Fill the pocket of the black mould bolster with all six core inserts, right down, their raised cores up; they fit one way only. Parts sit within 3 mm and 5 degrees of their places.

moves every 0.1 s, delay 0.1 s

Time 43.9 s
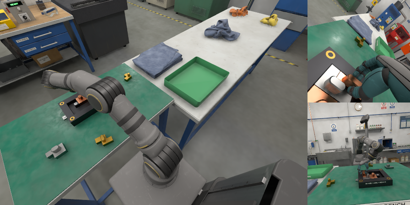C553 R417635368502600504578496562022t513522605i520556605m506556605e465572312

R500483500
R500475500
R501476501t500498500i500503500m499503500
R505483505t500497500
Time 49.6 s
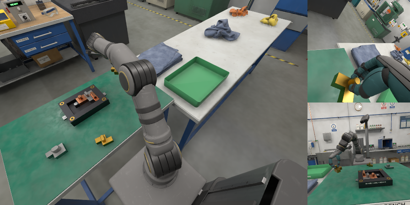C553 R444616405499600499529501596007t513527604i521547605m506547606e489560318

R463499469499456502500
R463499469499456502500
R463499469499456502500
R463498469499456501500
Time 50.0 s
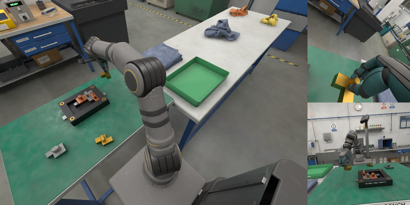C553 R430615392499600498471501596007t513527604i521547605m506547606e495555313

R463499469499456501500t503518494i498493497
R463499469499457501500e511513521
R462499469498457501500
R463498470498456501500
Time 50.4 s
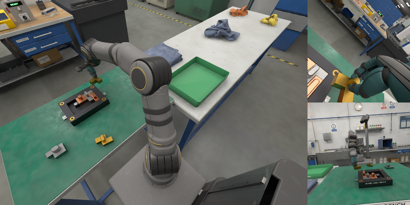C553 R417615381500600498427501568007t513527604i521548605m506547606e499558318

R463498470498456501500
R463499469498456501500
R462500469498456501500
R463505469498456501500
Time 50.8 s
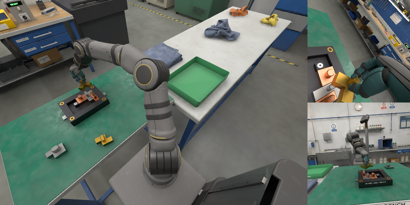C553 R406615371501600497404502529007t513528604i521548605m506547606e497565326

R463512469498457500500
R464524470499458500500
R467534472499461500500
R475534478499470500500
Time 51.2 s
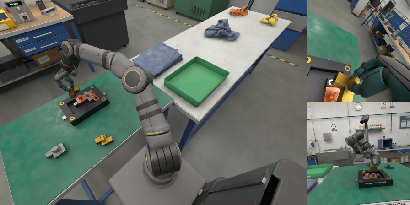C553 R391620359503600496404502472007t514528604i521548605m506547606e479582332

R484525485500481500500
R493512493500491500500
R498504497
hold
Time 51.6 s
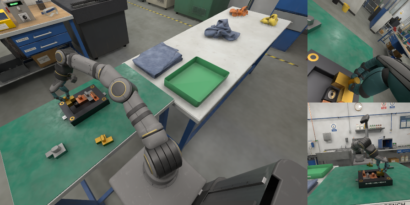C553 R386628354504600496413502450007t514528604i521548605m506547606e471590330

hold
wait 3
R501498501
R502497501
hold
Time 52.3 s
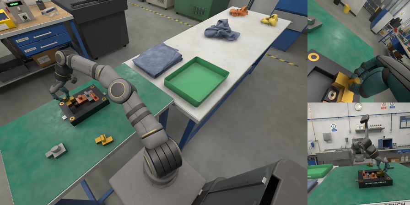C553 R386629354504600496413502450007t514528604i521548605m506547606e471590330

hold
hold
hold
R500499501501501502500
R501500502501502506500
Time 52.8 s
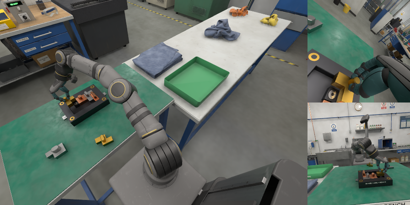C553 R386628354504600496413502450007t514528604i521548605m506547606e471589331

R501501502501503508500
R502501501
R501501500
R501502499
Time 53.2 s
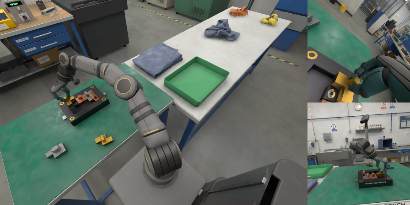C553 R386629355497600497412496453007t514528604i521548605m506547606e477587333

R500502500
R501503500
R500503500
R501504500
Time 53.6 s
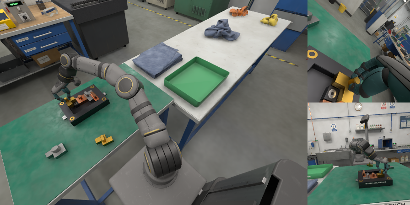C553 R386630355497600497412496453007t514528604i521548605m506547606e477588334

R500504500
R501505500
R500505500
R500505501
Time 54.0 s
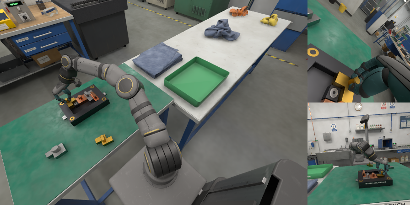C553 R386632355497600497412496453007t514528604i521548605m506547606e478588334

R500505501
R500504501
R501503500
R501502500
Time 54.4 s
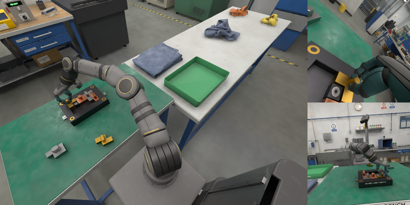C553 R385635355497600497412496453007t514528604i521548605m506547606e478589334

R501502500t501509497i499496498m499495497
Rt499500500i500499500m500501500
Rt500499500i500501500
Rt500498500i500502500m500502500
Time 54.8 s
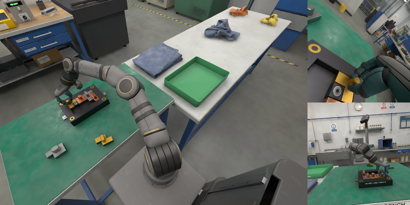C553 R386635355497600497412496453010t514526605i521550606m506548605e478589335

Rt500498500i500502500m500503500
Rt500498500i500503500m500503500
Rt500494500i499507500m500509500
Rt499496500i499506500
Rt499498500
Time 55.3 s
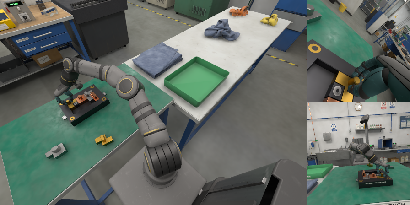C553 R386635355497600497412496453020t514522605i521555605m506554605e478589335

Rm500502500
hold
hold
R500491500
R500482500
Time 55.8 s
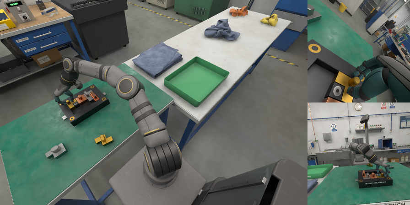C553 R386635355497600497412496453024t513521605i520557605m506558605e478589334

R500475500
R501476499t500498500i500502500m500502500
R505483496
R512491490501500500500e521487505
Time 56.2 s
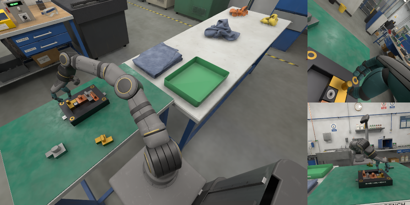C553 R386627355497600497412496453026t513520605i520559605m506559605e477586333

R527496478
R542498465501499500500
R555499454
R561500448500499499500
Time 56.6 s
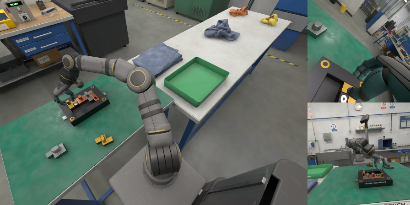C553 R398627345496600499412496452027t513519605i520559605m506560605e494577335

R563500446500499498500
R563501445500498498500e562472474
R562501445500498498500e560478470
R562502446500498498500e559485468
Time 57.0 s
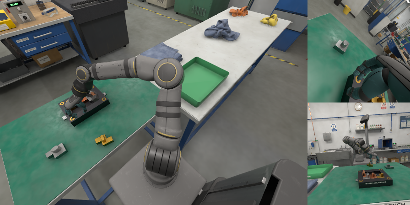C553 R419627326497600500413498451027t513519605i520559605m506560605e517565326

R560506448
R556512452500499498500
R542516464
R528516476
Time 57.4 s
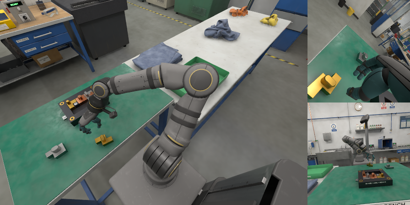C553 R438630310499600501413500451027t513519605i520559605m506560605e535563316

R513511489499499499500
hold
hold
hold
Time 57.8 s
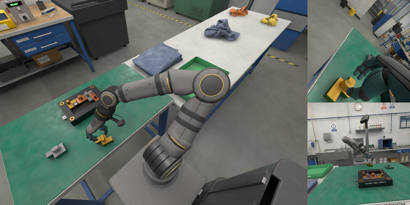C553 R442633307500600501413500450027t513519605i520559605m506560605e538564314

hold
R500500500
R500505500
R499513500
R499520501
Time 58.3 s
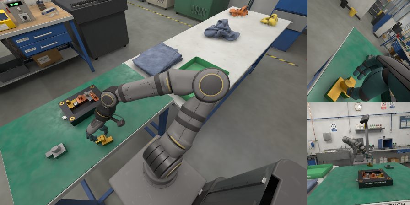C553 R442634307500600500413500450027t513519605i520559605m506560605e537564315

R499521501499499500500
R500517501t500506500i500494500m500495500
hold
Rt500506500i500494500m500495500
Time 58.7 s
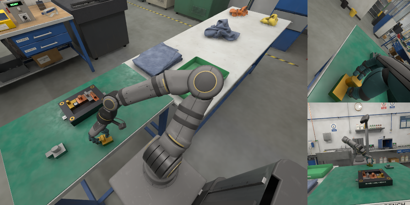C553 R442641307500600499414499449020t513523605i520555606m506556605e535565317

Rt500505500i500494500m500494500
Rt500505500i500494500m500495500
Rt500503500i500494500m500494500
Rt500500499i499499500m500494500
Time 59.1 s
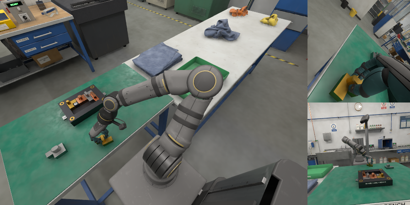C553 R441641307500600500414499449012t513527605i521551606m506551606e535565317

Rt501509497i499494498m499496498
Rt502518494i498491496m499493496
Rt502525490i498488495m499491494
hold
R499498500m499490495
R499493500
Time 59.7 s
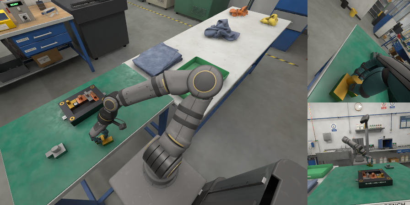C553 R442641307500600500414500449009t513528604i521549606m505549605e535565317

R499486500i497488495
R498477504
R495470509500499500500
R486466522500497500500
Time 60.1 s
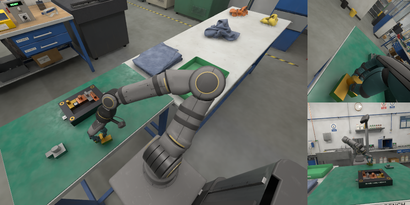C553 R441635308500600500414500449008t512528604i520549606m504550605e536565316

R475468538500495500500
R465476553500493500500
R459487563500491500500
R456494567500490500500
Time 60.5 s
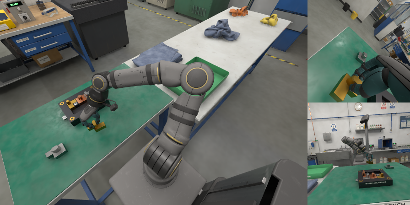C553 R431626323500600499418499443008t512528604i520549606m504550605e526567325

R456498569501490500500
R456501567501490500500
R458504564501491500500
R465506553501493500500
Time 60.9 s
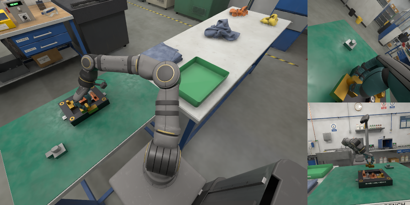C553 R416626346500600499426499433008t512528604i520549606m504550605e505577336

R475507538501495501500
R486505521501497501500
R494502510
hold
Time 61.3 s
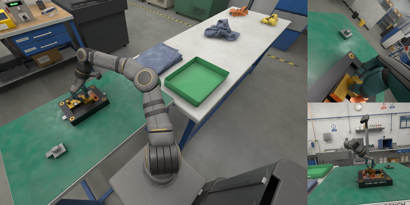C553 R409629356500600499429499429008t512528604i520549605m504550605e493584338

hold
hold
R501498499
R502499499501501501500
R503500499501502501500
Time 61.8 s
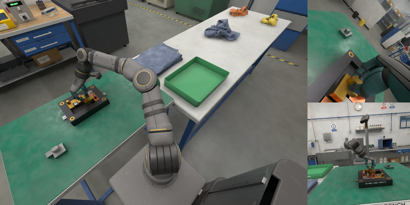C553 R409629356500600500429500429008t512528604i520549606m504550605e493584338

R503500499500502501500
R502500499
R501500500
R500502500
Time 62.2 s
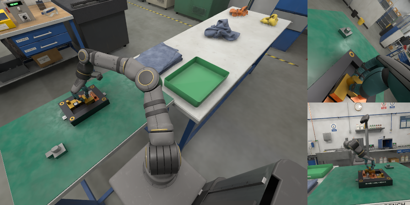C553 R409629356499600500428499431008t512528604i520549605m504550605e495584338

R500503500
R500503500
R501503500
R501503500
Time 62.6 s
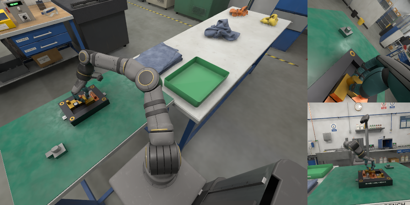C553 R409631356499600500428499431008t512528604i520549606m504550605e495584339

R501504500
R501504500
R501505501
R501505501
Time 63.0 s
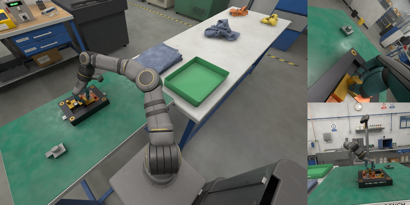C553 R410633356499600500428499431008t512528604i520549605m504550605e495585339

R501504501
R501503500
R501502500
R501503500t502517494i498490496m500492496
